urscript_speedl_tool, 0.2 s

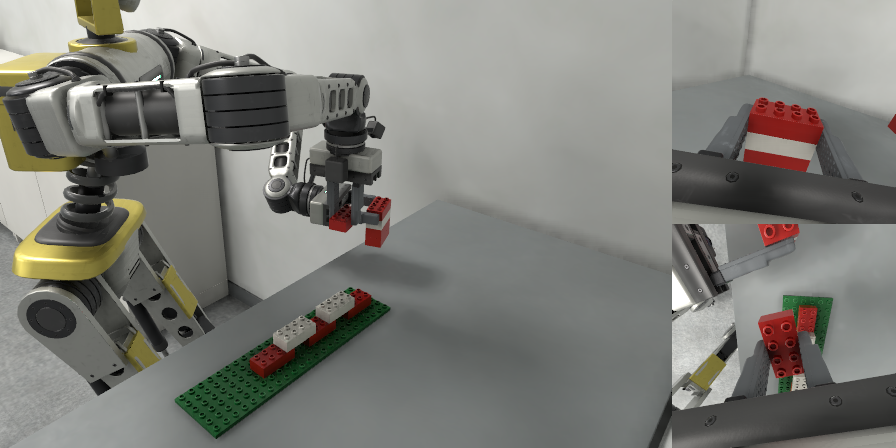R 20 403 820, 1 100 0, 90 -1 -43, 30. L 86 445 924, 94 0 -34, -34 0 -94, 63. Base. Camera 570, 1 46 89, 100 -1 0

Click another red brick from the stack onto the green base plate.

speedl(in_tool([-0.225, -0.030, 0.068, 0.03, 0.04, 0.18]), a=5) # right
rq_move(254) # right
speedl(in_tool([0.000, 0.000, 0.000, 0.00, 0.00, 0.00]), a=5) # left
rq_move(132) # left
set_base([0.000, 0.000, 0.00])
